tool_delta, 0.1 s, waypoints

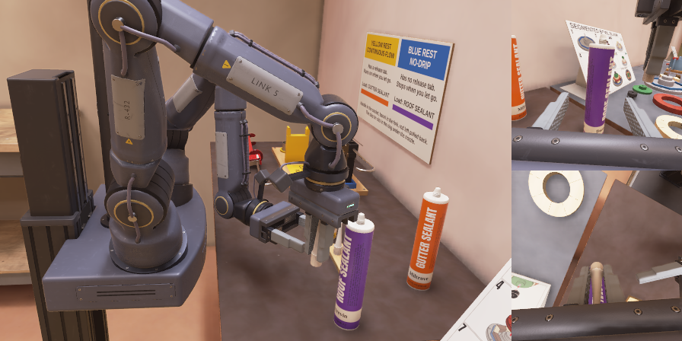R 116 370 603, 0 100 1, -60 -1 80, 18. L 127 416 721, 73 1 -68, -68 0 -73, 76. Base. Camera 559, 1 36 93, 100 -4 0

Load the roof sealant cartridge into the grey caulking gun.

R500501500500501499497 L487504517500500500500 B500499500
